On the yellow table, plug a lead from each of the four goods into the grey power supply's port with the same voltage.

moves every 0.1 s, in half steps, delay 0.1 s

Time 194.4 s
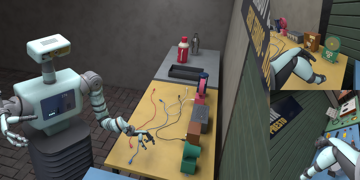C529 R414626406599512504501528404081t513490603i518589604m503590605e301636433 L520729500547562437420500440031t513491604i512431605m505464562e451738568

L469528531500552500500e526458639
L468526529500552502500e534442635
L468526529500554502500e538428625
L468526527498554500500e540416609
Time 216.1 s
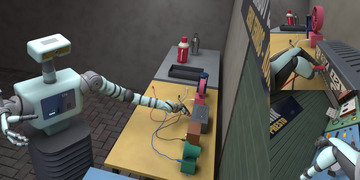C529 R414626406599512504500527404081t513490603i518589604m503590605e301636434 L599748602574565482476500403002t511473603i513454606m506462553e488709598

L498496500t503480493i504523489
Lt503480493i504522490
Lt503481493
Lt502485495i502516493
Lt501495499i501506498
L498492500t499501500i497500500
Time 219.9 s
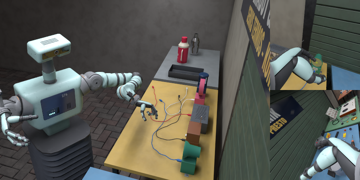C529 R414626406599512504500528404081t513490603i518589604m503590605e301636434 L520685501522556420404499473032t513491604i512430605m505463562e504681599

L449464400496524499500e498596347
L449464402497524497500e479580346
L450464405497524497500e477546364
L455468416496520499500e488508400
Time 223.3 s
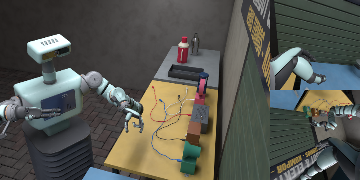C529 R423623421581474448557523579081t513490603i518589604m503590605e302638431 L500671461495553415400500506032t513491604i512430605m505463562e502700547

R503506474654504478500
R502516469652508479500
R500526467650512480500e506502493
R500538469645514481500e508500494
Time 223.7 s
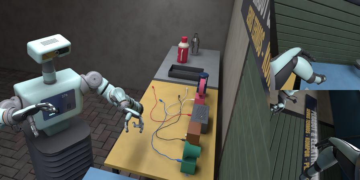C529 R424628414579530446556429543081t513490603i518589604m503590605e303640429 L500671461495553415400501506032t513491604i512430605m505463562e502700547

R499548473636518483500e508502492
R497554479625522487500e508504492
R494556484616524490500e510504492
R492558490605526494500e506502493
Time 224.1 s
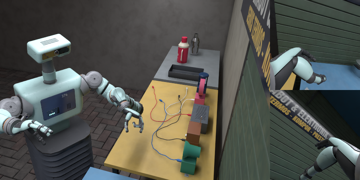C529 R424640409579559483546425452081t513490603i518589604m503590605e305640428 L500671461495553415400500506032t513491604i512430605m505463562e502700547

R491556496592526497500e506502493
R489550503579524499500e508504494
R490544506566522500500e505500495
R492536508551520503500
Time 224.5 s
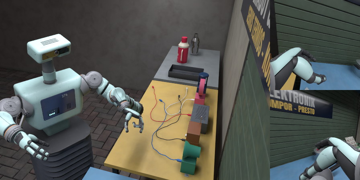C529 R422653408580560509530474408081t513490603i518589604m503590605e306640427 L500671461495553415400501506032t513491604i512430605m505463562e502700547

R492526508538516504500
R494518507526510503500
R497508505514504502500
hold
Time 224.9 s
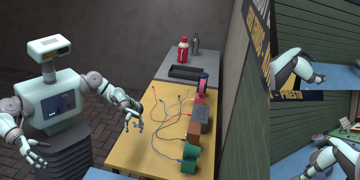C529 R421659410580557516520500402081t513490603i518589604m503590605e307640426 L500671461495553415400501506032t513491604i512430605m505463562e502700547

hold
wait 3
R499494504
hold
hold
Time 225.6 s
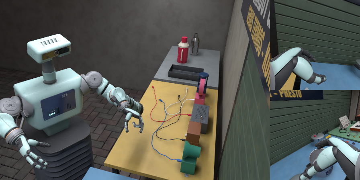C529 R420659410580557517520500402081t513490603i518589604m503590605e307640426 L500671461495553415400501506032t513491604i512430605m505463562e502700547

R499496504
B499502501
B498508505
B496517511
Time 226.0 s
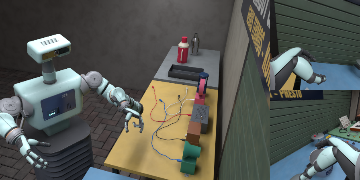C529 R421659410580557517521500402081t513490603i518589604m503590605e307640426 L500671461496553415400501506032t513491604i512430605m505463562e502700547

B493525516
B490532521
B488540526
B486546530
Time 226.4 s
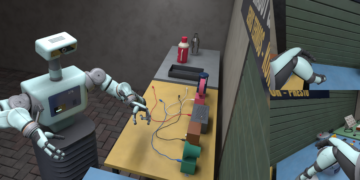C529 R435658423579557522526500403081t513490603i518589604m503590605e318640432 L511671479500553415400500500032t513491604i512430605m505463562e507700563

B485551533
B483556537
B481560539
B480562541
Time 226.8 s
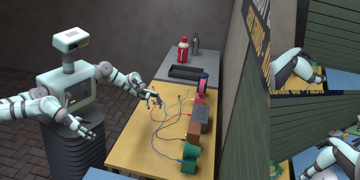C529 R459659450576557530536500407081t513490603i518589604m503590605e340640446 L528671514509553416401501489032t513491604i512430605m505463562e516700595

B480564542
B480565543
B480565542
B480564542
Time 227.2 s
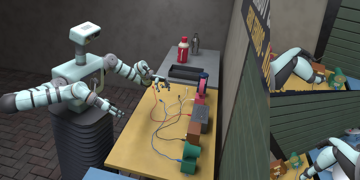C529 R484658488572558540548500412081t513490603i518589604m503590605e367640467 L545671559520553418403500476032t513491604i512430605m505463562e521700637

B481561540
B482558538
B483554535
B485549532
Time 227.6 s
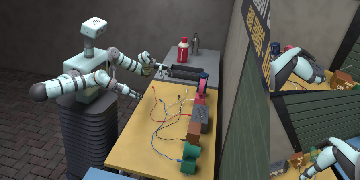C529 R503658525566558548559500419081t513490603i518589604m503590605e389640490 L554671604530553421407500465032t513491604i512430605m505463562e522700678

B487542528
B489536523
B492529518
B494521514
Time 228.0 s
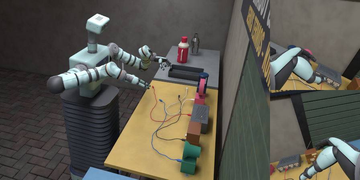C529 R512658551562558553565500424081t513490603i518589604m503590605e404640508 L558671634537553423410500457032t513491604i512430605m505463562e518700707

B496513509
hold
B501505503
B503511507
